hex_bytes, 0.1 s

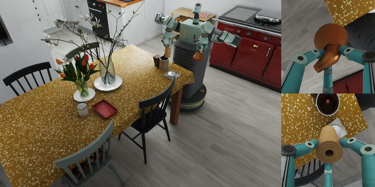R 242 886 1751, 0 100 1, 94 0 -35, 49, tips 0 -30 146, 30 17 146, -28 17 146. L 550 922 1695, 0 100 1, -69 0 72, 22, tips 0 33 145, 11 -6 146, -9 -5 145. Base. Camera 1205, -2 65 76, 100 2 0

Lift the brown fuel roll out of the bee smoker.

7AE837806800800800C2B8008008008008008008008008007FB8007FE800800800DEE800800800800800800800800800800800800
